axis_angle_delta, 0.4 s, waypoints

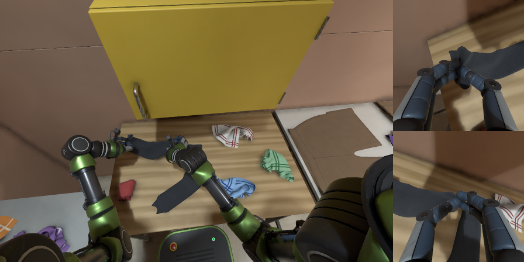R 542 18 916, 85 -5 -53, 15 -93 34, 0, tips 0 -5 142, 12 5 144, -12 8 145. L 571 256 911, 67 -16 -72, -45 -87 -22, 0, tips 0 7 143, 12 -6 145, -12 -7 145. Base. Head -9 54. Camera 109 -8 1595, 57 -9 -82, -15 -99 0

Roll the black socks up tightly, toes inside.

right position: -0.3 -0.1 0.2; rotation: 0.86 -0.51 -0.02 0.3; gripper: 0.0; thumb: 0.0 0.4 -0.2; index: 0.0 -0.2 -0.1; middle: 0.0 -0.5 -0.2
left position: -0.3 -0.1 0.2; rotation: 0.46 -0.89 -0.01 0.2; thumb: 0.0 -0.7 -0.3; index: 0.0 0.5 -0.2; middle: 0.0 0.6 -0.3
base: -6.0 -4.1 5.2
head: 0.0 -0.1
